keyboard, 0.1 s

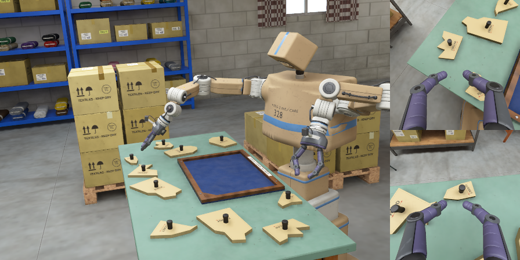R -294 606 1864, -68 73 -5, -7 0 100, 31, tips 0 -24 146, 0 23 147. L 335 541 1261, -40 82 -41, -72 0 70, 31, tips 0 24 146, 0 -23 147. Base. Camera 1508, -2 28 96, 100 7 0

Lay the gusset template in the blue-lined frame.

R> w1 L> r1 w1 B -2 -22 0.8
